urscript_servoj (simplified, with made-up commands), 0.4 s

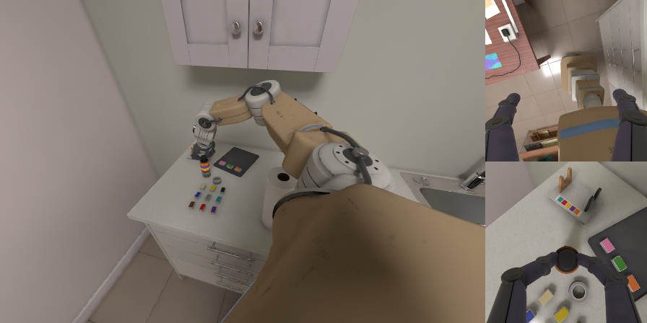R joints 97 52 -121 70 -48 -13 -128, 541 -553 120, 44 -29 -85, -55 -84 0, 20, tips 0 -17 145, 0 19 146. L joints 158 13 -115 95 -83 64 -110, 304 166 456, 0 0 -100, 0 -100 0, 126, tips 0 75 146, 0 -74 147. Torso joints 639. Base. Head -61 38. Camera 58 -77 611, 38 -68 -62, -87 -49 0
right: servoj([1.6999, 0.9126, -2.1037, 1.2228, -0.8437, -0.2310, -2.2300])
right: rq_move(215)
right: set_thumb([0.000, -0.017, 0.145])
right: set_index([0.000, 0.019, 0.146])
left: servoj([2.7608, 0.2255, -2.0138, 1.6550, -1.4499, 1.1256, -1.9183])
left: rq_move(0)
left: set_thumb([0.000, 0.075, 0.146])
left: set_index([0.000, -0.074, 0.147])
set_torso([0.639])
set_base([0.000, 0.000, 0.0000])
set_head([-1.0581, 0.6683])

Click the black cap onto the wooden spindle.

right: servoj([1.6491, 0.8941, -2.1081, 1.1839, -0.7979, -0.2235, -2.2360])
right: rq_move(245)
right: set_thumb([0.000, 0.006, 0.133])
right: set_index([0.000, -0.016, 0.127])
left: servoj([2.7571, 0.2142, -2.0230, 1.6403, -1.4492, 1.1284, -1.9279])
set_base([0.000, 0.000, 0.0004])
set_head([-1.0556, 0.6681])
